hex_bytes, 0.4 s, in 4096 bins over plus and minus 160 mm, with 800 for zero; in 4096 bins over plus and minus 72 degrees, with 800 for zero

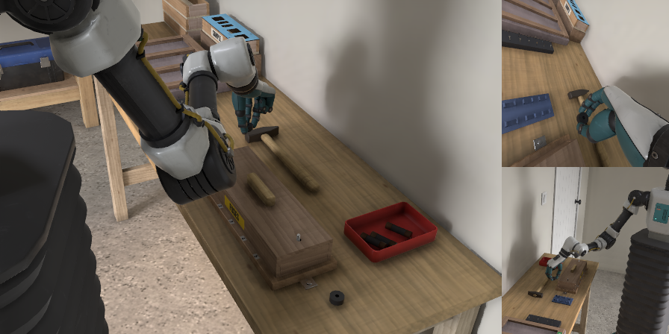R 1 605 1085, 1 100 0, 38 0 92, 17, tips 14 31 124, 24 63 125, 6 63 125, -10 43 56, -22 41 51. Base. Camera 1504, 1 55 83, 100 -1 0

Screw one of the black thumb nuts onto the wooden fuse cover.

80D7657DD7FD7F662AF9F8087CF8028038218078008008008008008007FC80D7FF800800800
